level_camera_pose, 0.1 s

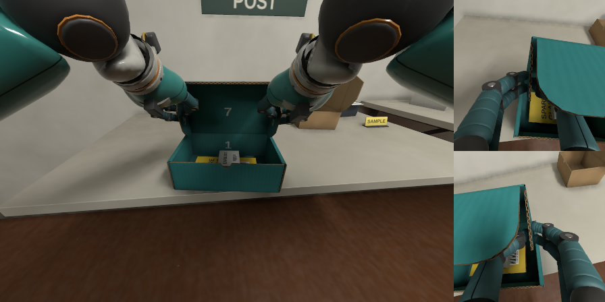R 110 99 332, 2 58 82, 100 7 -7, 0, tips 0 -5 144, 12 10 146, -12 11 146. L -106 96 342, 4 57 82, 100 -6 0, 0, tips 0 7 145, 12 -8 147, -12 -8 146. Base. Head 0 30. Camera 1060, 0 50 87, 100 0 0
R527525333502558582600507493000t500500500i500500500m500500500 L474524336504557582600494500000t500500500i500500500m500500500 B500500500 E500500

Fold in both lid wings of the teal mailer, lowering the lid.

R527531329504535593600506493000t500509496i500492497m500490496 L474530331503535594600493499000t500490495i500509496m500510496
